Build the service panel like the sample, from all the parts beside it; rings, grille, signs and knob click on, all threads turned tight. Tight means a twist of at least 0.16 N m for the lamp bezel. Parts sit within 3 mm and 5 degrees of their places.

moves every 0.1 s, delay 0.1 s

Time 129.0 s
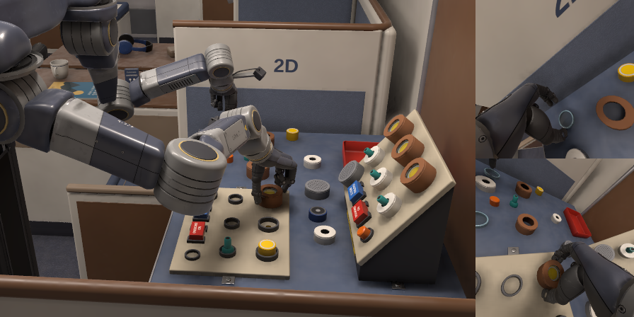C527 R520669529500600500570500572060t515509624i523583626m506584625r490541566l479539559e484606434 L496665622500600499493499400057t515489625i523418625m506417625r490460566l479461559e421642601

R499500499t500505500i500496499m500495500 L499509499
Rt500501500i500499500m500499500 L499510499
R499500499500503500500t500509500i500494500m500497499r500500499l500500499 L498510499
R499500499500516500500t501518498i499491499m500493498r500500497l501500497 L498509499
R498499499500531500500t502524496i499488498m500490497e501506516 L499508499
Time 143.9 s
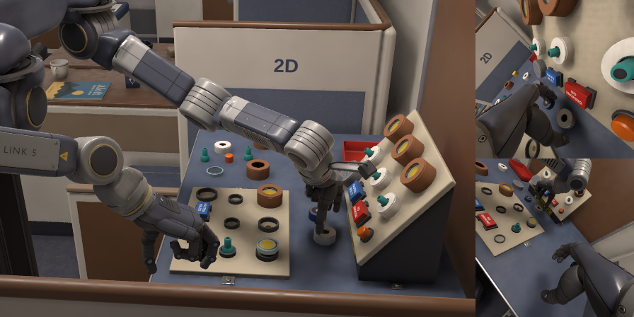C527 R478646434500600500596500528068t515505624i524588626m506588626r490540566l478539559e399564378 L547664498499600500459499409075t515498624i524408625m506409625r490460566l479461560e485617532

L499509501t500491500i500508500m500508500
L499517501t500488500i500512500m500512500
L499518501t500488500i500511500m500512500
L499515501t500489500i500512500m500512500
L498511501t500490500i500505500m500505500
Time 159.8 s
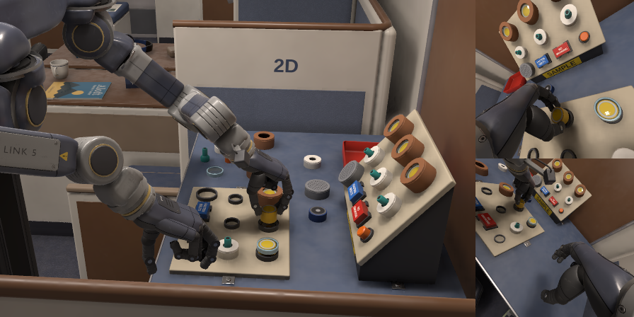C527 R478646434500600500596500527068t515505624i524588626m506588626r490540566l478539559e399564378 L518663504499600500404499473028t516476624i524433625m507433625r490457556l478458550e474635570

L500499502
hold
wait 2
L498502502
L498505502
L499508501
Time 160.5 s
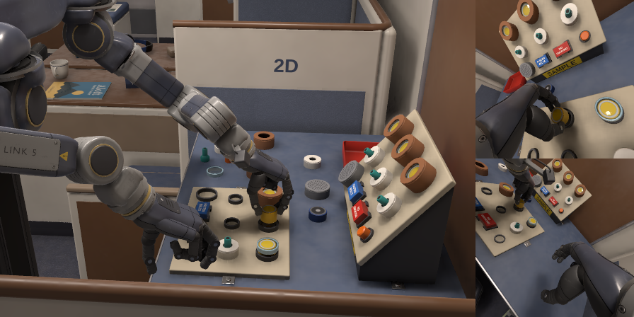C527 R478646434500600500596500527068t515505624i524588626m506588626r490540566l478539559e399564378 L518664505499600500404499473028t516476624i524433625m507433625r490457556l478458550e474635570

L499509501
L499508501
L499507501
L499504501
hold
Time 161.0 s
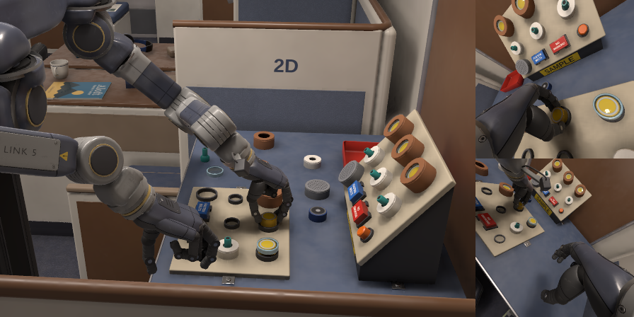C527 R478646434500600500596500527068t515505624i524588626m506588626r490540566l478539559e399564378 L518669505499600500404499473028t516476624i524433625m506433625r490457556l478458550e472637571

hold
Lt500492498i499504499m500504499
L499499501t500501500i500501500m500501500
Lt500501500i500498500m500498500
Lt500502500i500497500m500497500
Lt500503500i500496500m500496500
L500497501t500508500i500491500m500490500r500501502l500501501
L503488502t500515500i500484500m500484500r500504503l501502505
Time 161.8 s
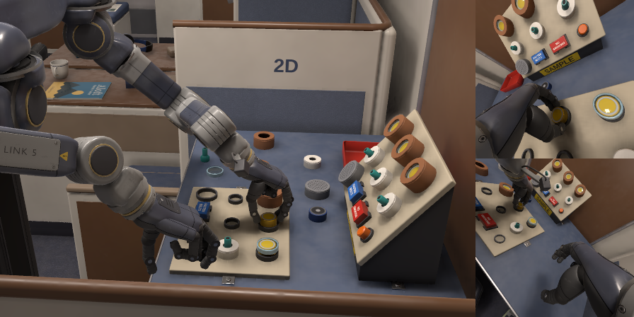C527 R478646434500600500596500527068t515505624i524588626m506588626r490540566l478539559e399564378 L518668505499600500404499473034t516479624i524430626m507430626r490457556l478458550e472637571

L508479505t499515500i500483500m500483500r500501505l500502504
L522480512r500501504l501502504e511487506
L533487517500499500500r500500507l500501504e511486508
L529493516500493500500r500501505e509490501
L518497511500486500500r500500504l500499503e508494492
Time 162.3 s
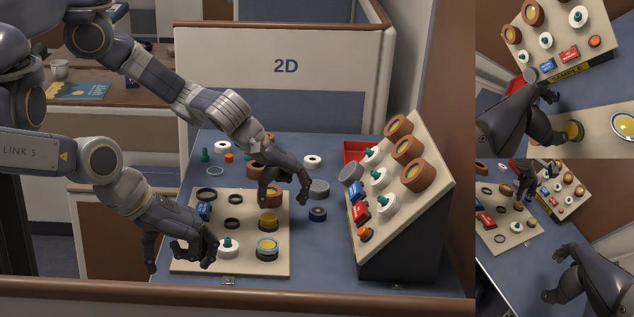C527 R478646434500600500596500527068t515505624i524588626m506588626r490540566l478539559e399564378 L527661509499600500404500472069t515495624i524411626m507412626r490459562l478461556e476632572

L512499506500483499500l501500502
L510499505500482499500
L509499506500482500500
L509500506500483500500
L509500506500483500500
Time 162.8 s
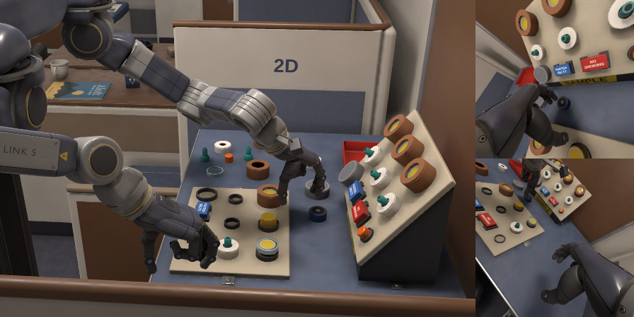C527 R478646434500600500596500527068t515505624i524588626m506588626r490540566l478539559e399564378 L536660513499600500417499444070t515496624i524411626m507411626r490460566l479461559e480629566

L509500506500482500500
L509500505500483499500
L509501505500483499500
L509501506500483500500e507490486
L510501506500483500500e507489487
